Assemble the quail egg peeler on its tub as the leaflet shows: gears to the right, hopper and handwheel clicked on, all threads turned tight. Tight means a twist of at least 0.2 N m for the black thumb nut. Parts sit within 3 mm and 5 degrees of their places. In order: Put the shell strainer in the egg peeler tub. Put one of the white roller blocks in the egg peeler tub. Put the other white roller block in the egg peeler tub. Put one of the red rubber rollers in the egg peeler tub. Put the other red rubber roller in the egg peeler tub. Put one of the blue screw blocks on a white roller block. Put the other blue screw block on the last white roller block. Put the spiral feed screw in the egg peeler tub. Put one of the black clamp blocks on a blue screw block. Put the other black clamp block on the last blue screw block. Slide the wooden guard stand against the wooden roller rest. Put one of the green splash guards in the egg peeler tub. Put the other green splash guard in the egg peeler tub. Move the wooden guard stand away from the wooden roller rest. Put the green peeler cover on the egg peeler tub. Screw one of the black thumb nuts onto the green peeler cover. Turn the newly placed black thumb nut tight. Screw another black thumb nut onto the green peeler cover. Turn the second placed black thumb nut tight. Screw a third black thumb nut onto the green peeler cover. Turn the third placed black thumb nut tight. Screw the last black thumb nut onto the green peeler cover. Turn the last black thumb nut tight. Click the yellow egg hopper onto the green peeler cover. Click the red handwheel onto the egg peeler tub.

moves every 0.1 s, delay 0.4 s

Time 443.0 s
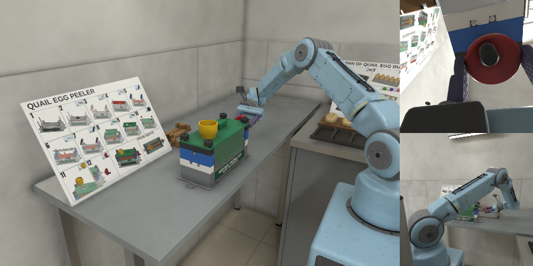C523 R533592501446526420583500444056e593527486

R497500495
R498500496
hold
hold
hold
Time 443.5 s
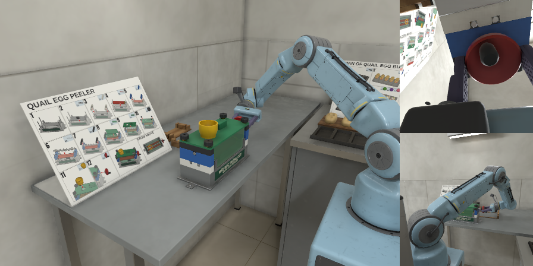C523 R530592496447526419584500445056e591526484

R499500498
R497500496
R496500495
R497500496
R498500497
hold
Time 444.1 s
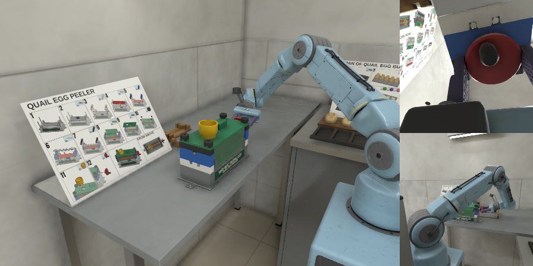C523 R529592495447526419584500445056e590525484

hold
R499500499
R500500500
R502500502
R503500504
R503500504
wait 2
R500500500
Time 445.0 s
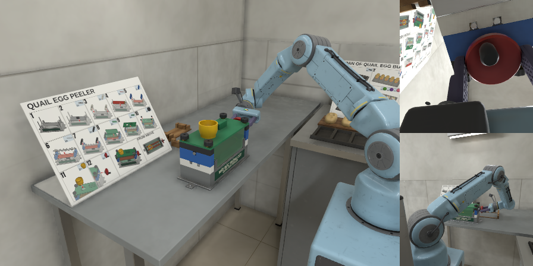C523 R529592494447526419584500445056e590525484

R499500499
hold
R499500499500500500510
hold
hold
hold
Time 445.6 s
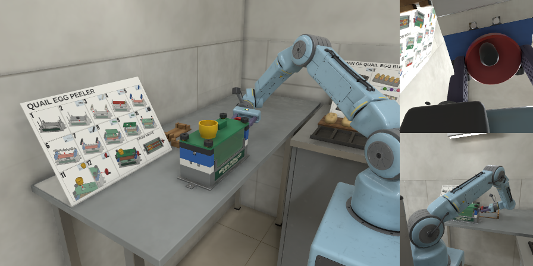C523 R529592495447526419584500445056e590525484

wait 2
R502499505
R505496512
R511492522
R517488527
R518477527
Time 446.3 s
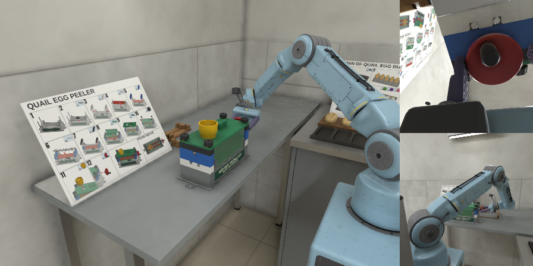C523 R529592495447526419584500445066e590525484

R515465522
R511458516
R509459512
R506467509
R503479506
